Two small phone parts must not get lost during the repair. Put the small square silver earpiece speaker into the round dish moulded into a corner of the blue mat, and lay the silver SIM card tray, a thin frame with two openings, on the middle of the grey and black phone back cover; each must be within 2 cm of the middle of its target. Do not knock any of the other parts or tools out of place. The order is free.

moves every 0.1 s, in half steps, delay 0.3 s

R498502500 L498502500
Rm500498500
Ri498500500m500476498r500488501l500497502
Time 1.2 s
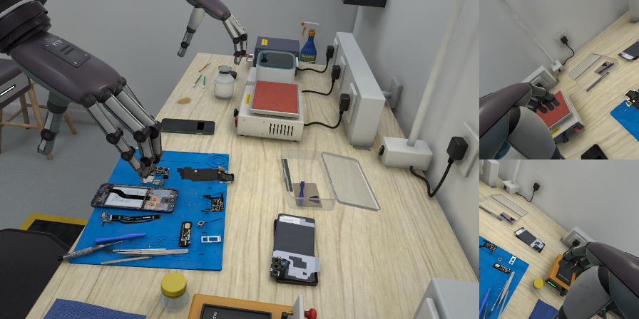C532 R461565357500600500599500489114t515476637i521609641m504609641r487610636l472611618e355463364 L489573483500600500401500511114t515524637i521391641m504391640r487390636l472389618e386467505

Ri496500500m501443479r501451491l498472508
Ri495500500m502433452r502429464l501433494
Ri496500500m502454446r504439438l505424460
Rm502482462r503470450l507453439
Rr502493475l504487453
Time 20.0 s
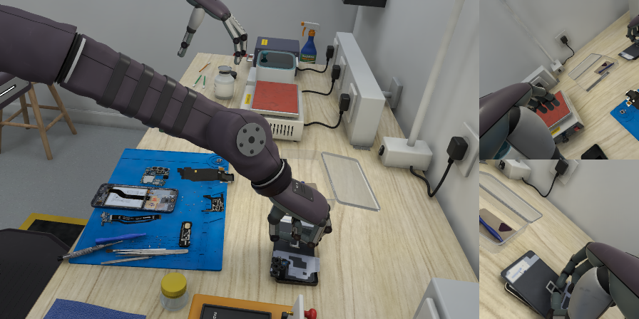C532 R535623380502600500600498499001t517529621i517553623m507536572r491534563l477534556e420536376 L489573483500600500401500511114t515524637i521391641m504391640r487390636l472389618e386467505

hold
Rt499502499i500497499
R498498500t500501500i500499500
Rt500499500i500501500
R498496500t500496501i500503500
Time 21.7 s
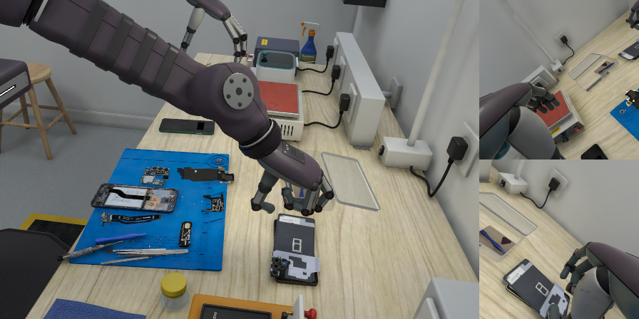C532 R526602380503600500600497499026t515513622i515571622m507535579r491532570l477532562e412508373 L489573483500600500401500511114t515524637i521391641m504391640r487390636l472389618e386467505

R464470503
R482486501
hold
hold
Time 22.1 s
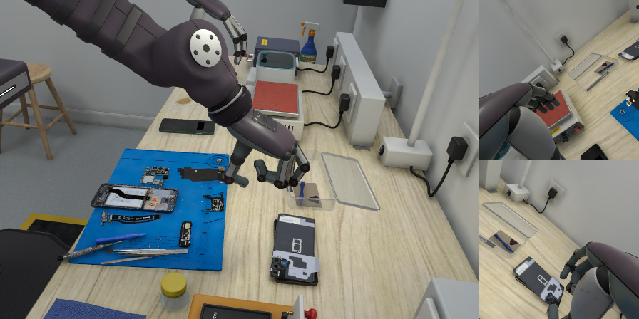C532 R515591381502600500600498499026t515512622i515571622m507535580r491532570l477532562e404494372 L489573483500600500401500511114t515524637i521391641m504391640r487390636l472389618e386467505

hold
hold
hold
hold
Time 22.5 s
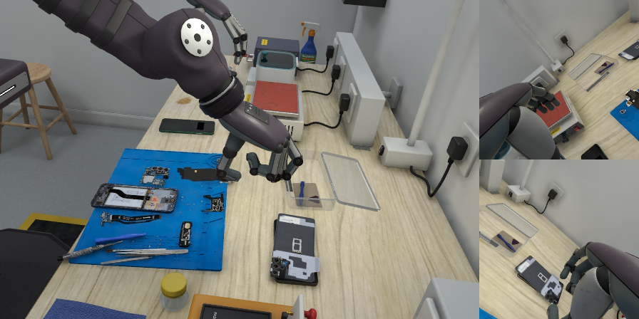C532 R514590381502600500600498499026t515512622i515571622m507535580r491532570l477532562e403494372 L489573483500600500401500511114t515524637i521391641m504391640r487390636l472389618e386467505

hold
hold
hold
hold
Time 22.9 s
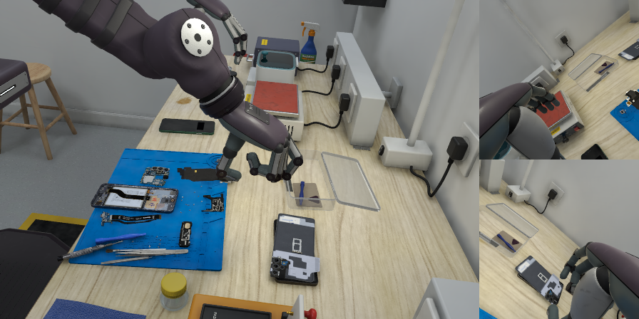C532 R514591381502600500600498499026t515512622i515571622m507535580r491532570l477532562e404494372 L489573483500600500401500511114t515524637i521391641m504391640r487390636l472389618e386467505

hold
hold
hold
hold
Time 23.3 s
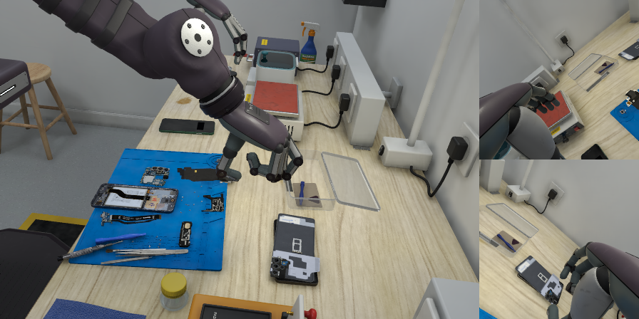C532 R514591381502600500600498499026t515512622i515571622m507535580r491532570l477532562e404494372 L489573483500600500401500511114t515524637i521391641m504391640r487390636l472389618e386467505

done
